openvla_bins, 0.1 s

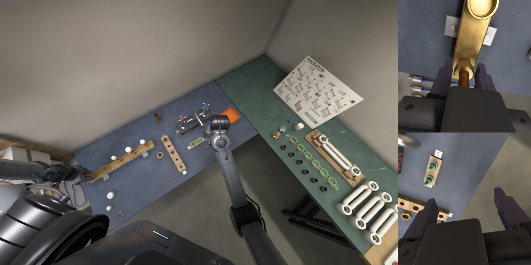R 82 39 751, 0 36 93, 93 35 -14, 94. L -659 263 828, -1 36 93, 58 76 -29, 38. Base. Head 22 69. Camera 945, 0 -36 -93

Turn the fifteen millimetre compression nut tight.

128 128 128 128 128 128 255 128 128 128 128 112 87 104 128 128 128 128 128
